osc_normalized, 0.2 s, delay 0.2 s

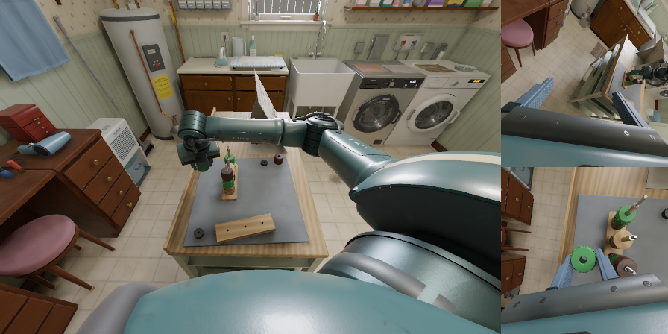R 553 -142 159, 39 -8 -92, -20 -98 0, 41. L 355 414 346, 65 -41 -64, -23 -91 35, 110. Base. Head -32 44. Camera 98 -44 572, 61 -38 -70, -54 -84 0

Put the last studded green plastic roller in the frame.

[-0.147, -0.196, 0.081, 0.001, 0.000, 0.067, 0.35, 0.000, 0.000, 0.000, 0.000, 0.000, 0.000, -1.00, 0.000, 0.000, 0.000, 0.000, 0.000]
